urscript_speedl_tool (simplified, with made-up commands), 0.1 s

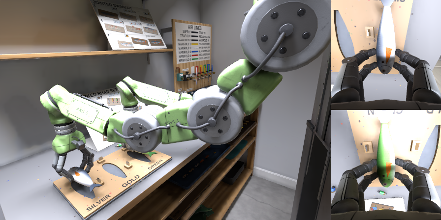R -155 374 719, 0 100 0, -66 0 -75, 38, tips 18 -27 146, 18 27 146, -18 28 146, -18 -27 146. L -327 367 537, 1 100 0, -64 1 -77, 39, tips 18 27 147, 18 -28 146, -18 -27 146, -18 25 147. Base. Camera 439, -2 29 96, 100 6 0

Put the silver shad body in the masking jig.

right: speedl(in_tool([0.000, 0.000, 0.000, 0.00, 0.00, 0.00]), a=5)
right: rq_move(209)
right: set_thumb([0.000, 0.000, 0.000])
right: set_index([0.000, 0.000, 0.000])
right: set_middle([0.000, 0.000, 0.000])
right: set_ring([0.000, 0.000, 0.000])
left: speedl(in_tool([0.002, 0.004, 0.004, 0.00, 0.00, 0.00]), a=5)
left: rq_move(206)
left: set_thumb([0.000, 0.000, 0.000])
left: set_index([0.000, 0.000, 0.000])
left: set_middle([0.000, 0.000, 0.000])
left: set_ring([0.000, 0.000, 0.000])
set_base([0.000, 0.000, 0.00])
